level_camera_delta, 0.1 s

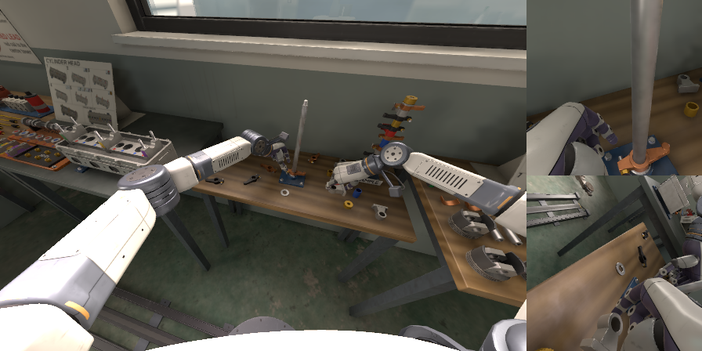R 281 514 431, 1 96 26, -100 0 5, 33, tips 15 13 124, 15 78 126, 6 45 63, -10 43 56, -22 42 51. L 100 504 552, 48 87 -14, -28 0 -96, 24, tips 15 -20 125, 15 -74 125, 6 -43 74, -10 -40 66, -21 -40 59. Base. Head -4 46. Camera 583, 0 72 69, 100 0 0

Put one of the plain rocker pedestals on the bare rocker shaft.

R472512503500475500485t501520497i502480497m500500500r500499500l501499500 L500500500500500500501t500500500i500501500m500500500l500500500 B500500500 E500500
